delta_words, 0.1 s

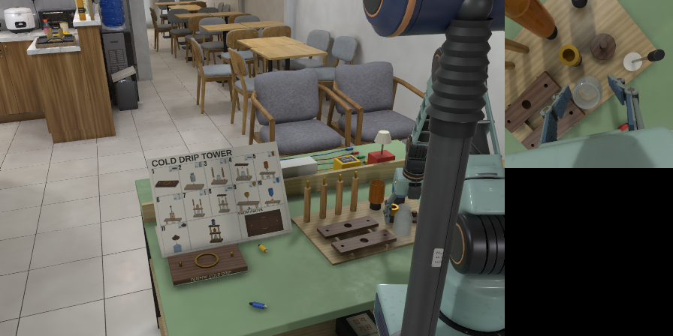R 457 746 1228, 2 97 25, 99 0 -11, 86. Base. Camera 805, -1 41 91, 100 2 0

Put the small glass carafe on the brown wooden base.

R right 0 close 39 B500500500
